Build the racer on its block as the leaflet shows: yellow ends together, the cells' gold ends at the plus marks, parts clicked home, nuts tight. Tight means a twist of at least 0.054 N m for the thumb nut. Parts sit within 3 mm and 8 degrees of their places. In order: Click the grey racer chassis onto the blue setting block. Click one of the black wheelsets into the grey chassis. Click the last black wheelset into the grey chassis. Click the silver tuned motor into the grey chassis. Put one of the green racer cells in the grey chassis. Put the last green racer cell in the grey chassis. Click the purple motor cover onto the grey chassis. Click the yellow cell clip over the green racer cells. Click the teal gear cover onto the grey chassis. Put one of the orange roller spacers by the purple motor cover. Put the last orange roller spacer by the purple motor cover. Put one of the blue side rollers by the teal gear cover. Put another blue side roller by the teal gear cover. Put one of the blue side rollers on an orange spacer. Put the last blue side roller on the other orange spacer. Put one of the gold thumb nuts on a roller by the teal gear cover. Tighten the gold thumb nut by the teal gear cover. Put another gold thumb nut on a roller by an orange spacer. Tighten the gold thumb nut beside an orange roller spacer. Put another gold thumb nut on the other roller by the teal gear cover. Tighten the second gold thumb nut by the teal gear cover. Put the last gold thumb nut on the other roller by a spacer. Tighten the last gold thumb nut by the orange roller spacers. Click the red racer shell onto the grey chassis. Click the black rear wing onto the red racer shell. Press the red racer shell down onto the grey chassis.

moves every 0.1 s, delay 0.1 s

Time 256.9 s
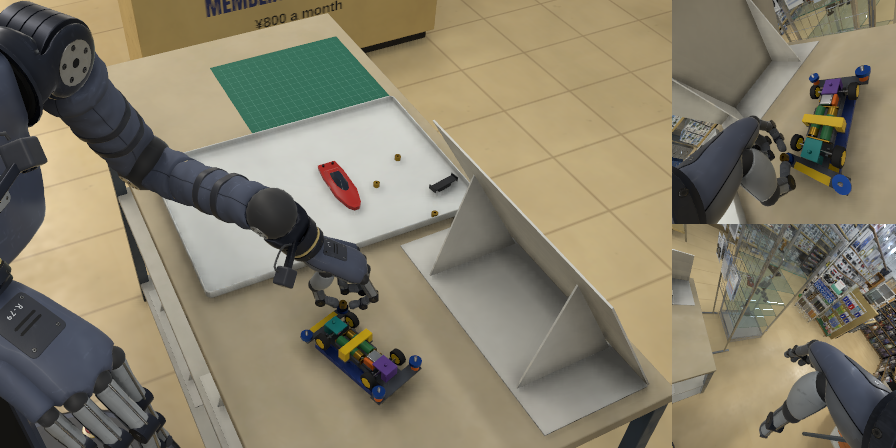C545 R453633337500600500590500457096t515488623i521606624m504606625r487607622l472604602e377615294 L504742454500600500400500497006t519469606i519439607m507455569r490458563l478459557e420711506

Lt501493498i501509498
Lt500490498i501510497
Lt498492498
hold
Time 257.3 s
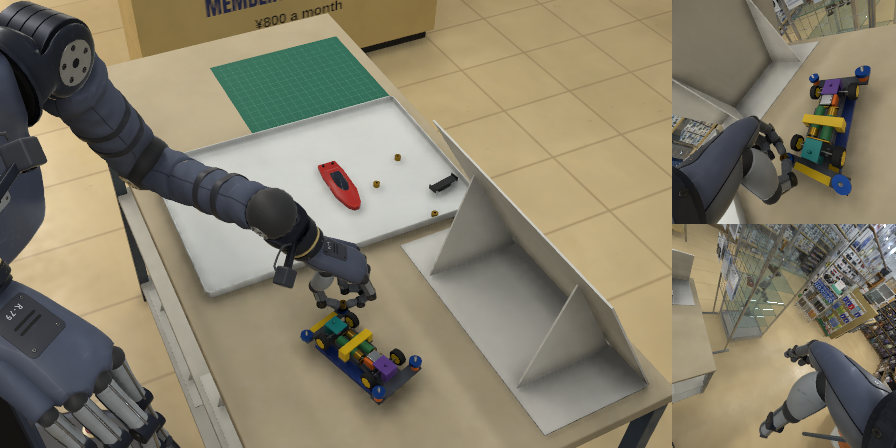C545 R453633337500600500590500457096t515488623i521606624m504606625r487607622l472604602e377615294 L504742454500600500400500497002t520466607i519443608m507455569r490458563l478459557e420711506

Lt498492497i502508496
Lt497492496
Lt497491496
Li502508496
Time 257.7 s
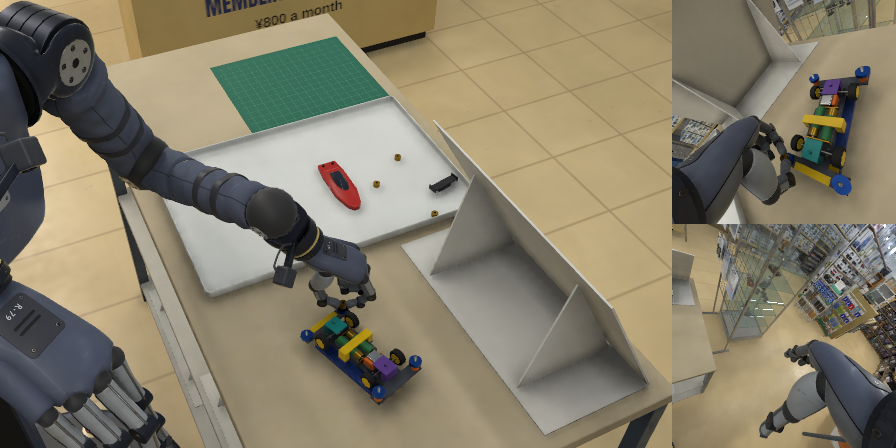C545 R453633337500600500590500457096t515488623i521606624m504606625r487607622l472604602e377615294 L504742454500600500400500497001t517466607i520443608m507455569r490458563l478459557e420711506

Lt498490496i502509496
hold
hold
Lt497499499i502501499
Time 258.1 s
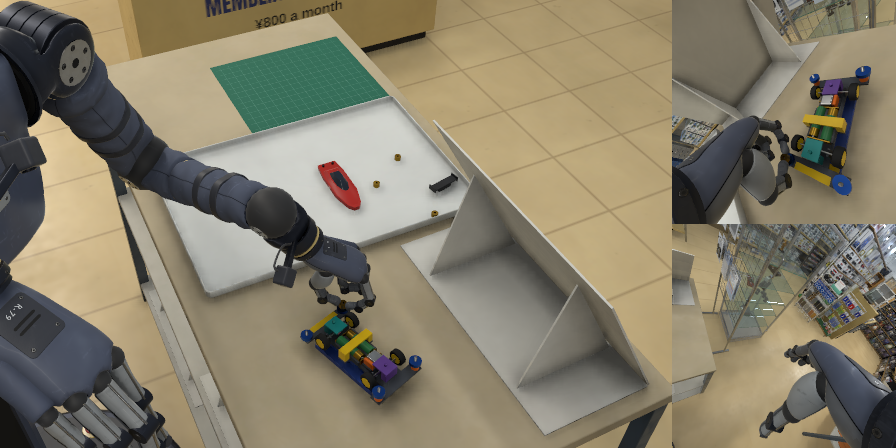C545 R453633337500600500590500457096t515488623i521606624m504606625r487607622l472604602e377615294 L504742454500600500400500497000t513465607i525445608m507455569r490458563l478459557e420711506

Lt496501499i504498499
Li503497499
Lt501502499i499495500
Lt506502500i494496501
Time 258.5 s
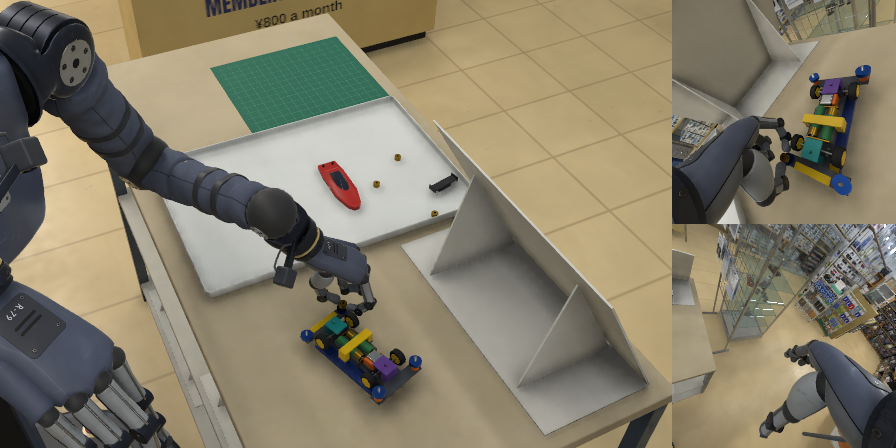C545 R453633337500600500590500457096t515488623i521606624m504606625r487607622l472604602e377615294 L504742454500600500400500497002t510466606i528442607m507455569r490458563l478459557e420711506

Lt510503500i491497500
Lt509502500
Lt505499499i496502499
Lt502494499i500507499
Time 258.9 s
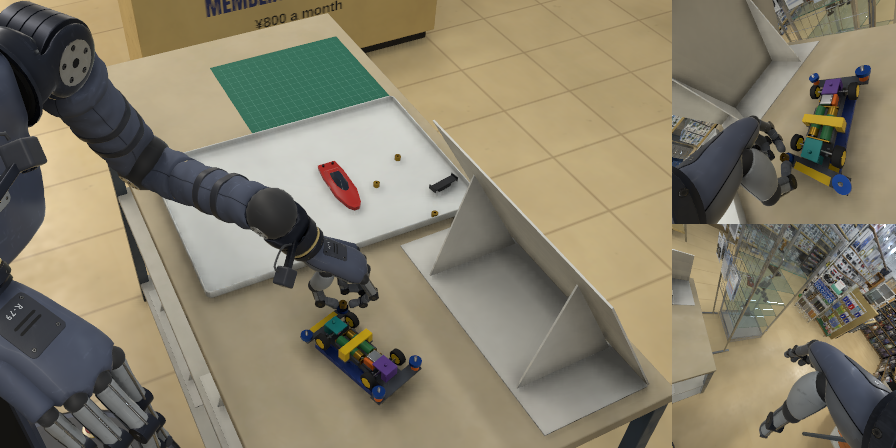C545 R453633337500600500590500457096t515488623i521606624m504606625r487607622l472604602e377615294 L504742454500600500400500497006t520469606i519439607m507455569r490458563l478459557e420711506

Lt500491498i501510498
Lt498491498i501509497
hold
Lt498492497i502508496
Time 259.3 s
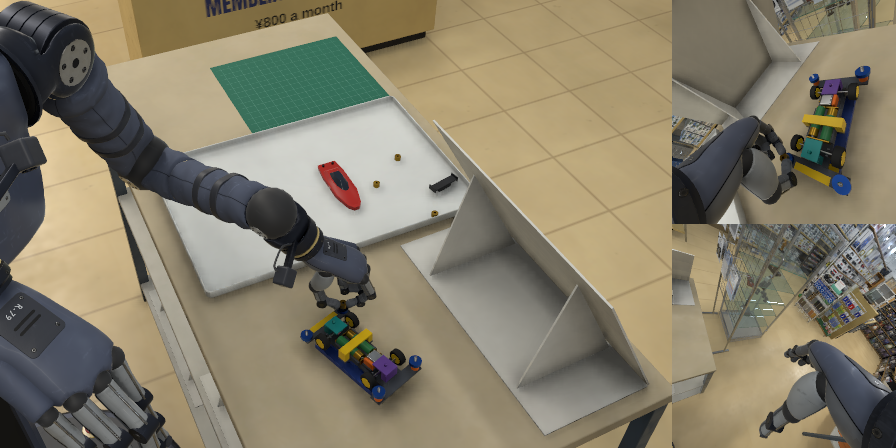C545 R453633337500600500590500457096t515488623i521606624m504606625r487607622l472604602e377615294 L504742454500600500400500497002t520466607i519443608m507455569r490458563l478459557e420711506

Lt498492496
Lt498492496
Lt497491496i502508496
hold
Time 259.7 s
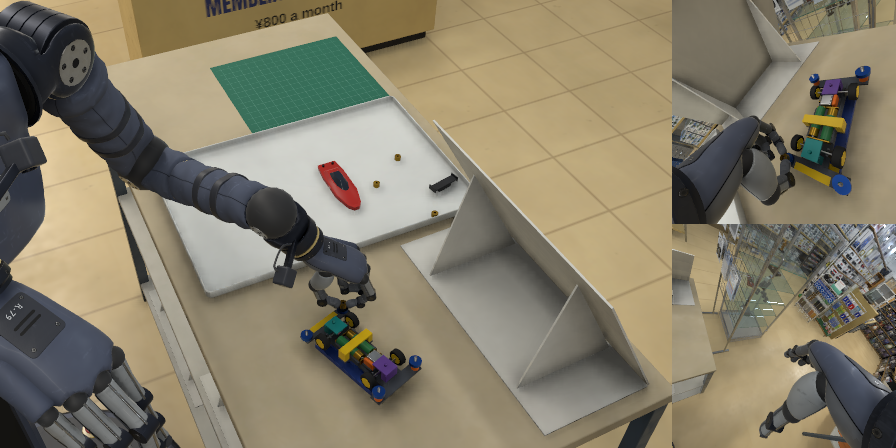C545 R453633337500600500590500457096t515488623i521606624m504606625r487607622l472604602e377615294 L504742454500600500400500497001t517466607i520443608m507455569r490458563l478459557e420711506

Lt498490496i502509496
hold
Lt497498500i502502500
Lt497501500i502499500
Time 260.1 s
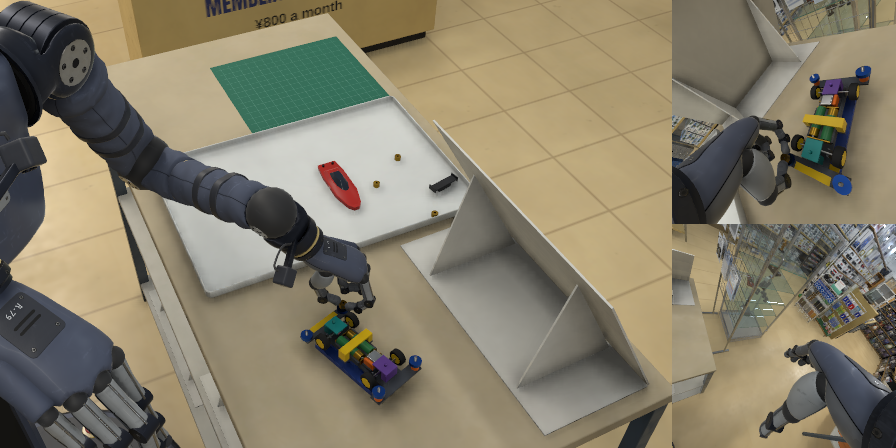C545 R453633337500600500590500457096t515488623i521606624m504606625r487607622l472604602e377615294 L504742454500600500400500497000t512465607i526445608m507455569r490458563l478459557e420711506

Lt497501500i503497500
Lt499502499i501496500
Lt504502499i496495500
Lt509503500i492496500
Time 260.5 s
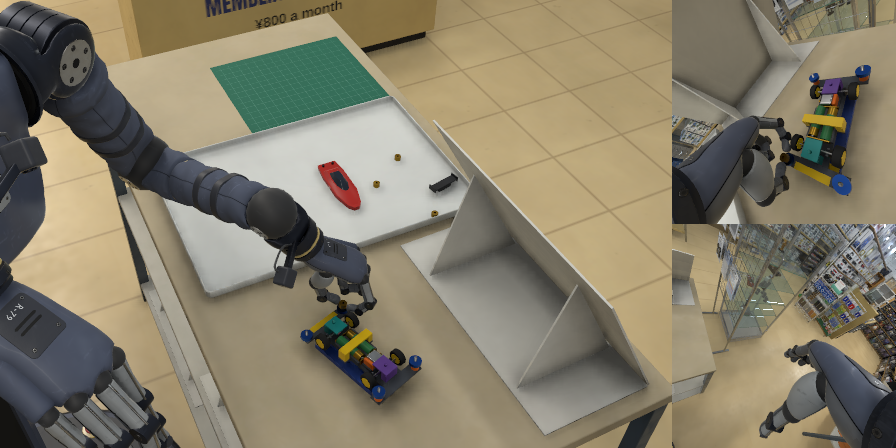C545 R453633337500600500590500457096t515488623i521606624m504606625r487607622l472604602e377615294 L504742454500600500400500497003t511467606i527441608m507455569r490458563l478459557e420711506

Lt510502500i491498500
Lt507500500i495501500
Lt503496499i499505499
Lt500492498i501509497
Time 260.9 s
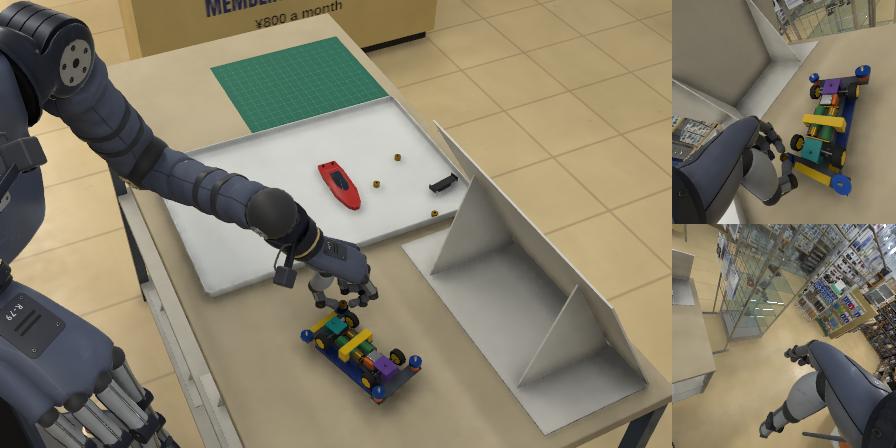C545 R453633337500600500590500457096t515488623i521606624m504606625r487607622l472604602e377615294 L504742454500600500400500497005t520468606i518440608m507455569r490458563l478459557e420711506

Lt500490497i502510497
Lt498492497i501508497
hold
Li501508496
Lt498492496
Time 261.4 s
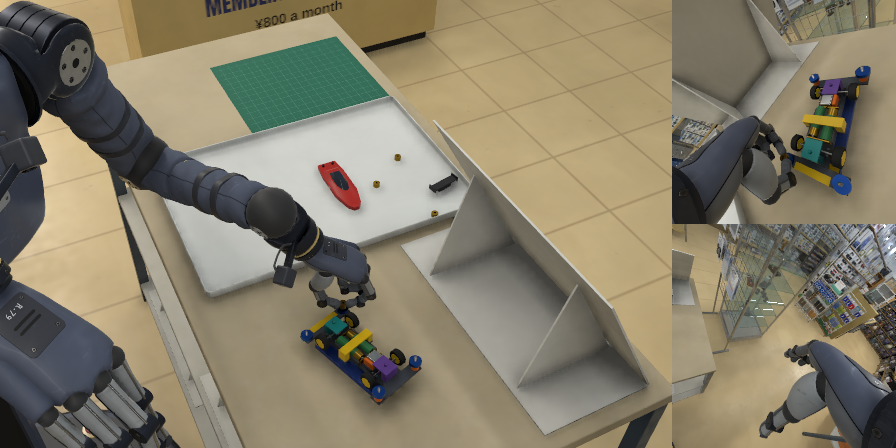C545 R453633337500600500590500457096t515488623i521606624m504606625r487607622l472604602e377615294 L504742454500600500400500497002t519466607i519444608m507455569r490458563l478459557e420711506

Lt498491496i503508496
Lt497490496
Li502509496
Lt499490496
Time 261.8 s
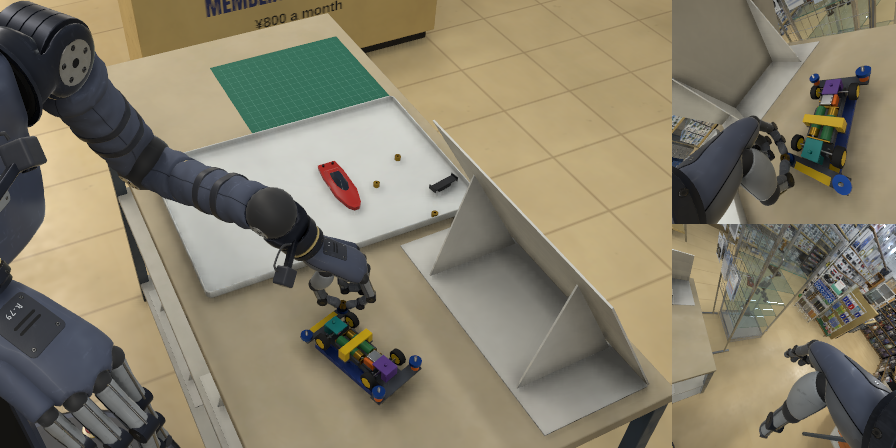C545 R453633337500600500590500457096t515488623i521606624m504606625r487607622l472604602e377615294 L504742454500600500400500497001t515466607i523444608m507455569r490458563l478459557e420711506

Lt500490496
Lt497500499i502500499
Lt496501499i503497499
Lt498502499
